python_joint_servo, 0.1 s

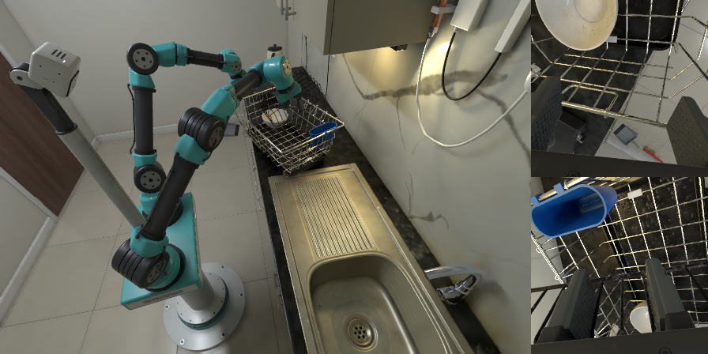R joints -44 56 50 -31 77 -47, 693 185 1195, 34 -4 -94, -94 -9 -34, 45. L joints 15 11 96 -20 50 85, 551 537 1143, 32 3 -95, -94 -6 -33, 94. Camera 365 -696 1737, 13 70 -70, 96 -27 -8
right.servo_j([-0.766, 0.974, 0.869, -0.534, 1.339, -0.814])
right.gripper.move(0.045)
left.servo_j([0.264, 0.197, 1.673, -0.341, 0.869, 1.482])
left.gripper.move(0.094)

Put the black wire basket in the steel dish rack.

right.servo_j([-0.781, 1.089, 0.718, -0.516, 1.373, -0.932])
right.gripper.move(0.035)
left.servo_j([0.264, 0.197, 1.673, -0.340, 0.869, 1.480])
